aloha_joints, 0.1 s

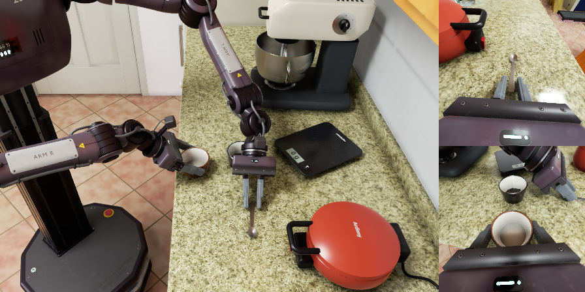R joints 51 10 -93 87 -12 -34 -114, 453 226 35, 43 66 -62, 84 -54 0, 83. L joints 71 47 -109 65 -5 25 -110, 658 219 17, 48 -64 -60, -80 -60 0, 22. Torso joints 830. Camera 962 -299 762, -46 57 -68, 77 64 2
[1.237, 0.813, -1.911, 1.136, -0.091, 0.445, -1.912, 0.20, 0.892, 0.175, -1.616, 1.524, -0.207, -0.589, -1.998, 0.75, 0.830]

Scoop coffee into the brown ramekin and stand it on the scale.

[1.239, 0.812, -1.911, 1.139, -0.094, 0.441, -1.911, 0.20, 0.892, 0.176, -1.616, 1.525, -0.207, -0.589, -1.998, 0.64, 0.830]
